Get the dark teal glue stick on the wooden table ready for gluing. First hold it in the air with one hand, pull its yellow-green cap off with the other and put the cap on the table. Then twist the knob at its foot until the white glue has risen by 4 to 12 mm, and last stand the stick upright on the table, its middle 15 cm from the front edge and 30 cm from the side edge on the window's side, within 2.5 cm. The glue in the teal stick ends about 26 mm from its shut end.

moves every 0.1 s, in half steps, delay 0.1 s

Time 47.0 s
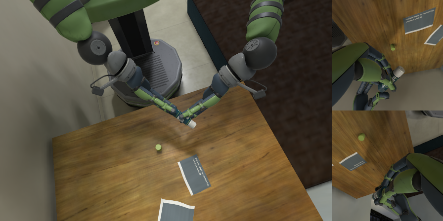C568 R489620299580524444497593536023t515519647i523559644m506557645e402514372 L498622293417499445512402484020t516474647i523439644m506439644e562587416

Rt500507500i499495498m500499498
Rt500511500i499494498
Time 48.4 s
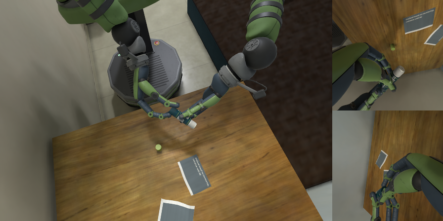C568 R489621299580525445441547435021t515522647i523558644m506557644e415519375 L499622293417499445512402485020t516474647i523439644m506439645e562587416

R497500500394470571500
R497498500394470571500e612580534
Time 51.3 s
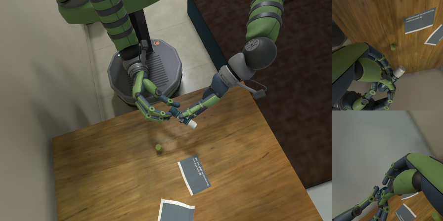C568 R489621299580524444446487417035t515516647i523566644m506566644e428527379 L498622293417499445512402484020t515474647i524439644m506439645e562587416

R497496500603530430500e396438469
R497496500603530430500
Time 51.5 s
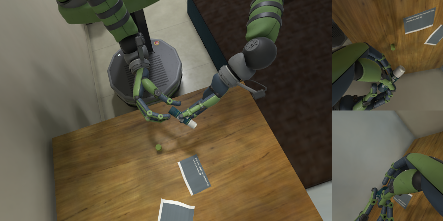C568 R489621299580523444440525424035t515516647i523566644m506566644e419522376 L498622293417499445512402484020t515474647i524439644m506439645e562587416

R497496500603530430500
R497496500603530430500
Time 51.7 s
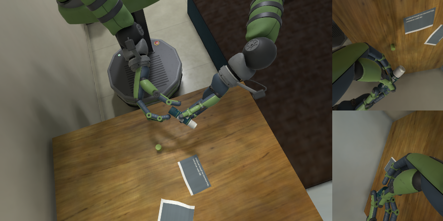C568 R489621299579523444442559443035t515516647i523566644m506566644e410518373 L498622293417499445512402484020t515474647i524439644m506439645e562587416

R496498502604528428500
R496498502602528431500t500503500i500498500m500498500
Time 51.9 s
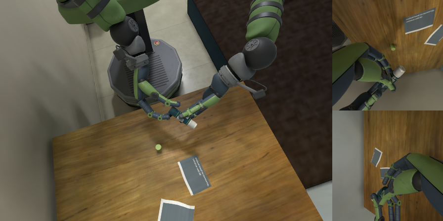C568 R489621298579524443454584471035t515516647i523566644m506566644e402516370 L498622293417499445512402484020t515474647i524439644m506439645e562587416

R497498500595524434500i499497499m500498499e500486513
R500494500584524438500t500500499i500498500m500499500
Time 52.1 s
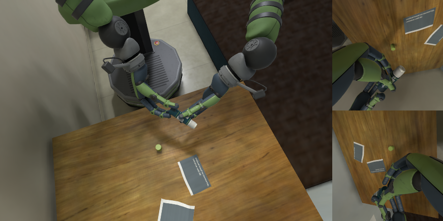C568 R489621299579525444472596502033t515517647i523565644m506565644e400515371 L498622293417499445511402484020t515474647i524439644m506439645e562587416

R497498500560516457500t500501500i500498500m500499500 Lt503470497m500513494
R495502504533508480500t500506500i500496499m500497499
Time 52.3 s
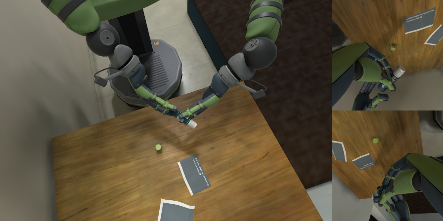C568 R489620298579523444492596527031t515518647i523563644m506564644e401514371 L498622294417499445512402484020t515474647i524439644m506439645e562587416

Rt500501500i500501500m500499500
R498500503t500501500i500501500m500499500
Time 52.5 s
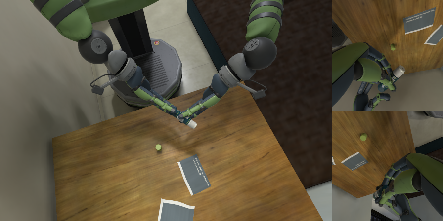C568 R489620298579524444497593536027t515520647i523562643m506562643e401514372 L498622293417499445512402484020t515474647i524439644m506439645e562587416

Rm500496501
hold
